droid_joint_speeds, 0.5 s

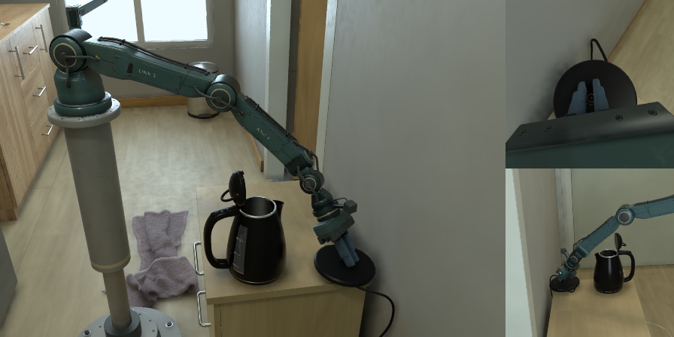R joints 17 99 40 21 8 -161, 635 -296 36, 38 -49 -79, -72 -69 8, 13. Camera 232 -1162 793, 15 87 -48, 99 -17 1

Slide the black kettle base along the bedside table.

[-0.01, -0.02, 0.03, 0.01, 0.01, 0.04, 0.88]
